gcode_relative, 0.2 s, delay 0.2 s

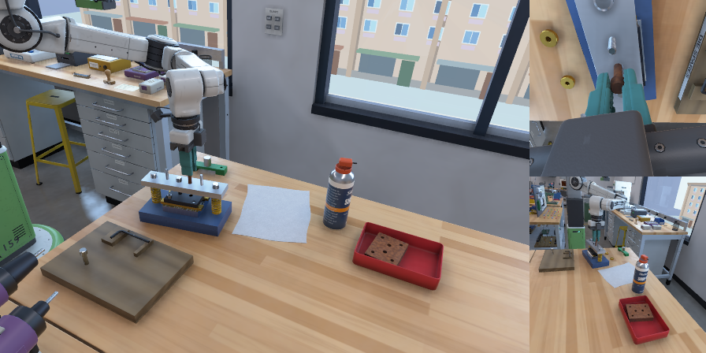R 782 48 161, 0 -1 -100, 15 -99 1, 15. Base. Camera 1281 -687 667, -31 80 -51, 92 38 4

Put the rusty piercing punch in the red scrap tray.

G91 G1 X6.0 Y-0.7 Z27.7 A0.1 B-0.5 C0.5 S9.0
